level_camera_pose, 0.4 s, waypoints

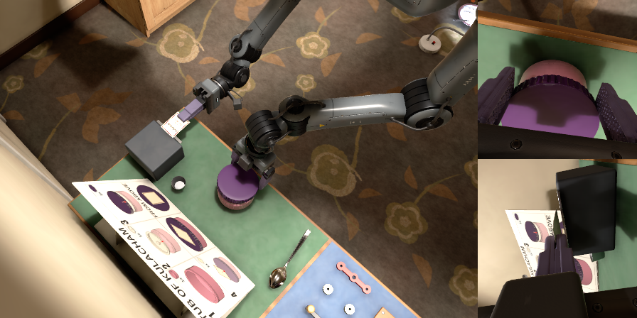R -138 1025 573, -70 0 -72, 0 100 0, 0. L 47 1045 416, -12 99 -12, 72 0 -70, 92. Base. Camera 1109, 2 92 40, 100 -2 0
R466756393430500428500600500000 L512761354488599488572500430092 B500500500

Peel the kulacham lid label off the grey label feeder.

R471753398431500428500600500000 L511762353488598487572500430082
